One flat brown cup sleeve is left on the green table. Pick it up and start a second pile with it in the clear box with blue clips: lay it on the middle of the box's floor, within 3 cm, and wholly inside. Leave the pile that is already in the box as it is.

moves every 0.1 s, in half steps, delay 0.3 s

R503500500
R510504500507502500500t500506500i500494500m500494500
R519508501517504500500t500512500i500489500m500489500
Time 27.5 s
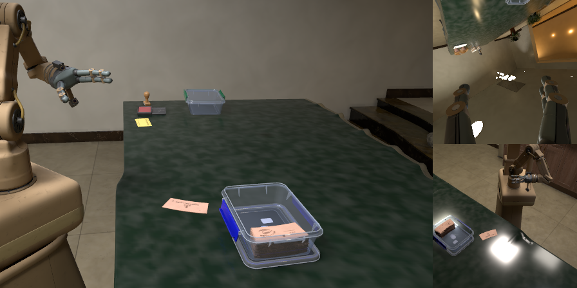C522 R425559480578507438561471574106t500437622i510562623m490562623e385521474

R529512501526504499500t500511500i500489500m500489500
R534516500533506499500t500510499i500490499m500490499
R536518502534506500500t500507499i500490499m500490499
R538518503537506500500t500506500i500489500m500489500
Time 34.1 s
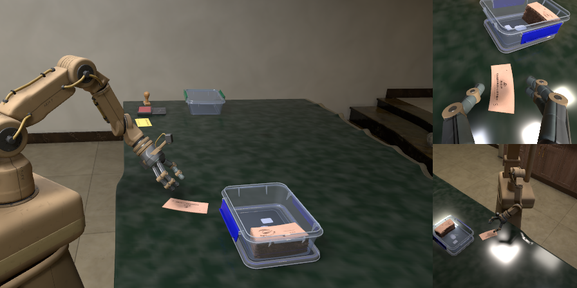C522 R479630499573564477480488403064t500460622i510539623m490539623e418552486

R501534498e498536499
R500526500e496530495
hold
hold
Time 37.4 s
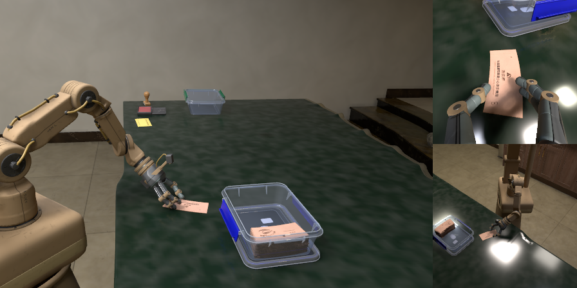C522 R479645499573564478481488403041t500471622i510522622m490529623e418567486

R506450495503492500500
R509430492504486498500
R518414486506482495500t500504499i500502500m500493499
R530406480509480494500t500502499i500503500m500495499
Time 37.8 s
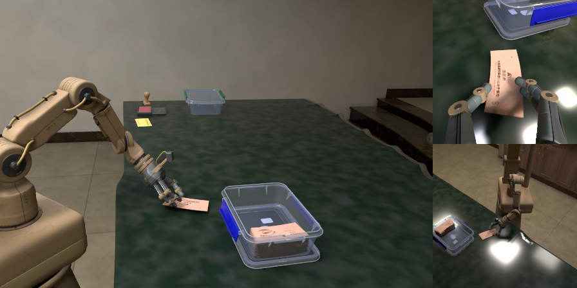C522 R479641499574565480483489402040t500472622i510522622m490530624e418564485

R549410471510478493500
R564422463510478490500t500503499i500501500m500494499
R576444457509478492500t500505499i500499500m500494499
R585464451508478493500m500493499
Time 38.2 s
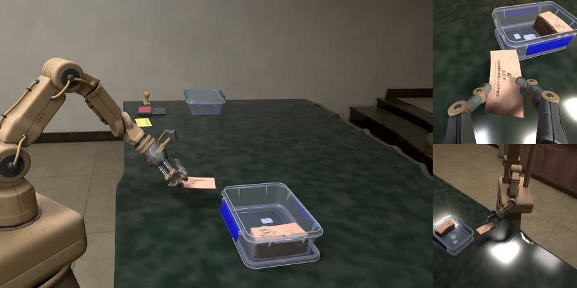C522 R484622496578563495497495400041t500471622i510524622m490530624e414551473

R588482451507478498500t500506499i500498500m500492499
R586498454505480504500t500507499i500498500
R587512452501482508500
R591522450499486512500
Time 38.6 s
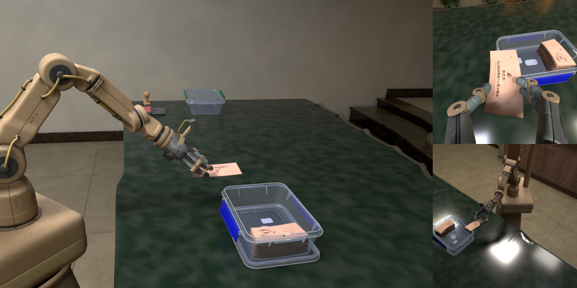C522 R502611486580559513514502401041t500471622i510523622m490530624e417546461

R588528455495492511500
R580536459488500509500
R561534471488504503500
R544528478490504500500
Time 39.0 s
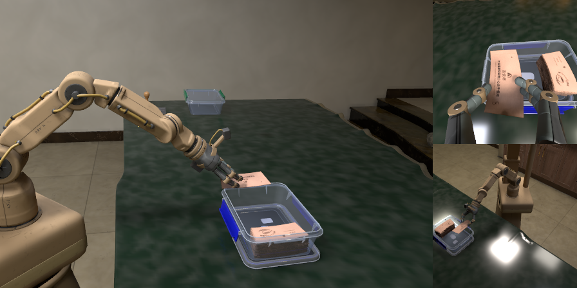C522 R520614475573564523527504404040t500472622i510522622m490530624e429555454

R525516489494504498500
R511506498
hold
R500502503
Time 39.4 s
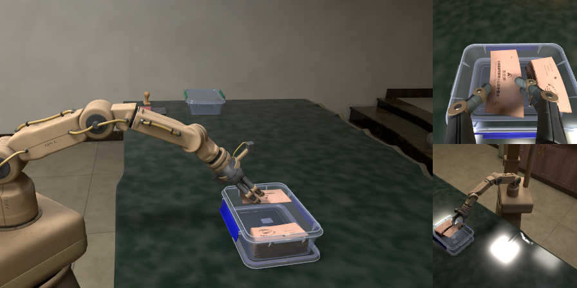C522 R532620469571568516525497403040t500472622i510522622m490530624e440570452

hold
R500512500500500503500
R500526500498500506500
R503538500497498508500
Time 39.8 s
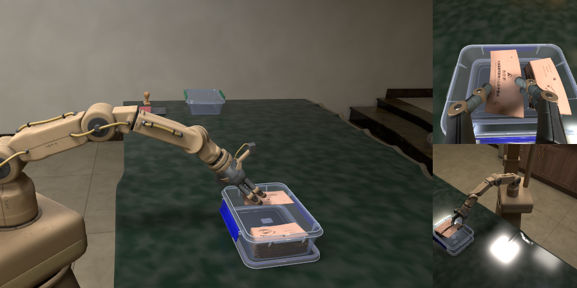C522 R533621469572568515524496403040t500472622i510522622m490530624e440572453

R503546500498498509500
R501548498497500510500
R501542498498500509500
R501534498498500506500
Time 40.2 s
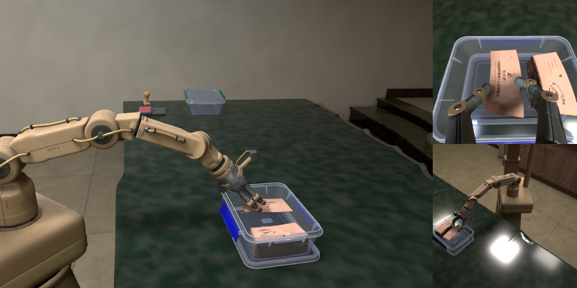C522 R533627469569571515525496403040t500472622i510522622m490530624e442576453

R503526500499500504500
R502518501498500503500
R500512500499500502500
R499508502
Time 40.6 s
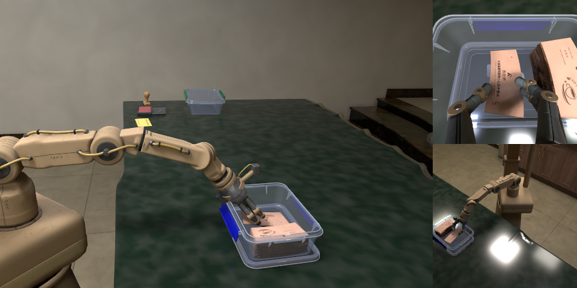C522 R533636468565575514526496403040t500472622i510522622m490530624e444586453

R500506500
hold
hold
hold
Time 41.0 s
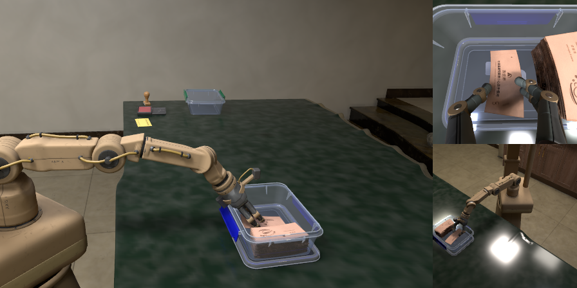C522 R533638468564576514526496403040t500472622i510522622m490530624e445590453

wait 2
Rt500502499i500504500m500495499
Rt500496500i500509501m500501499
Rt500493500i500512501m500504499
Rt500493500
Rt500496500
hold
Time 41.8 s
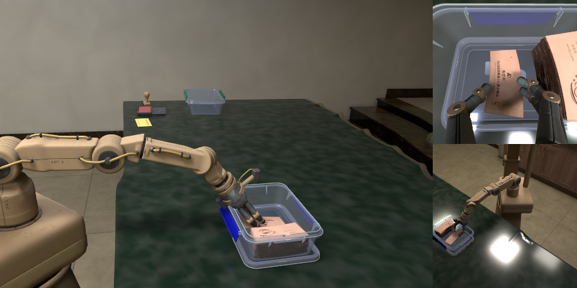C522 R533639468564576514526496403044t500470622i510527623m490530623e445591453

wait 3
R499498502
R499488502
R497472500
R491456498501500498500
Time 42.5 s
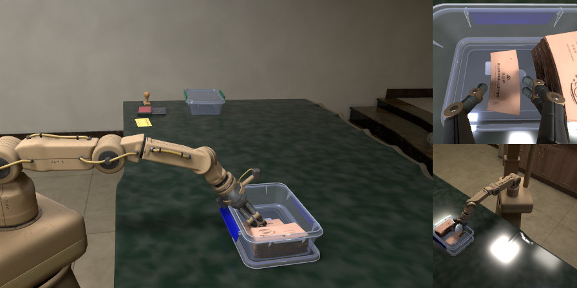C522 R533639468564576514526496403055t500465622i510534623m490534623e445591453

R482440497502502497500
R470424493504504495500
R460416490505504494500
R449418488506504492500
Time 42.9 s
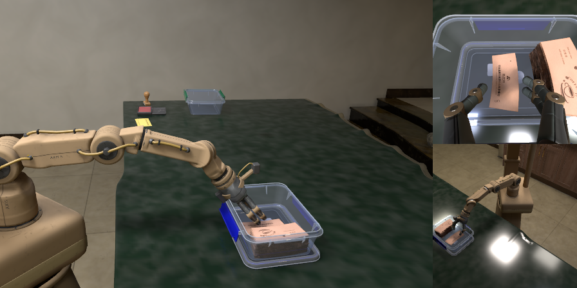C522 R532633468564575514526496403055t500465622i510534623m490534623e444583453

R444428489506504492500
R453446490505502494500
R466466492502502497500
R485486497501502498500
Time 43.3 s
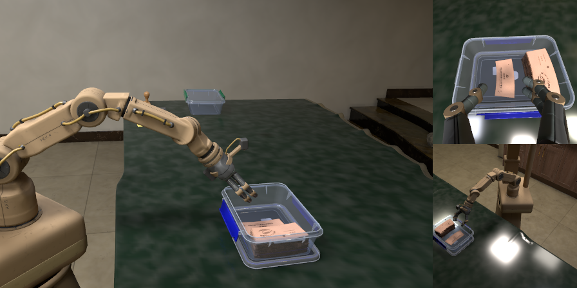C522 R524615466569571515523498403055t500465622i510534623m490534623e434560451

hold
hold
hold
hold
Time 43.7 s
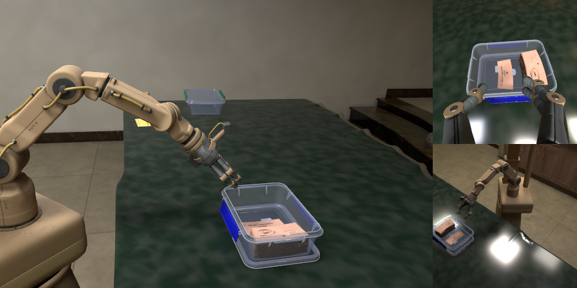C522 R516606464572568515521500402055t500465622i510534623m490534623e426550450

hold
hold
hold
R499500502
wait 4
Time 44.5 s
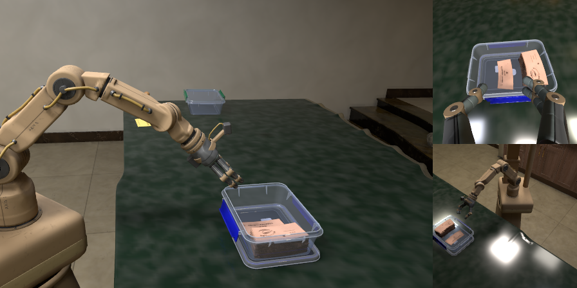C522 R516606464572568515521500402055t500465622i510534623m490534623e426551450

hold
hold
hold
hold
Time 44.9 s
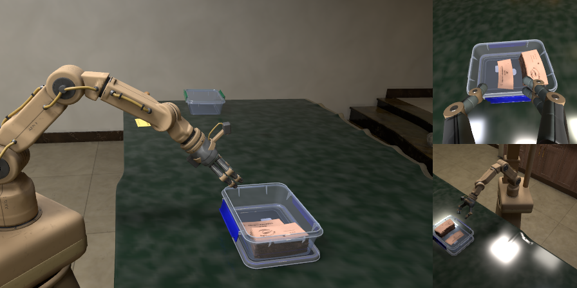C522 R516606464572568515521500402055t500465622i510534623m490534623e426550450

hold
hold
hold
hold
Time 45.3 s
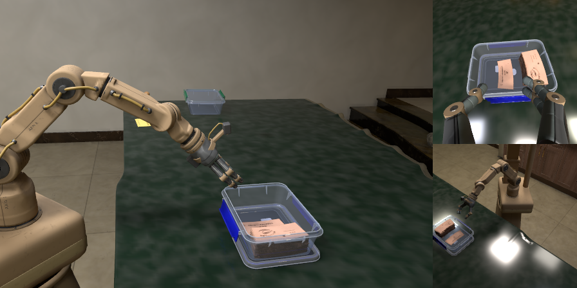C522 R516606464572568515521500402055t500465622i510534623m490534623e426550450

done
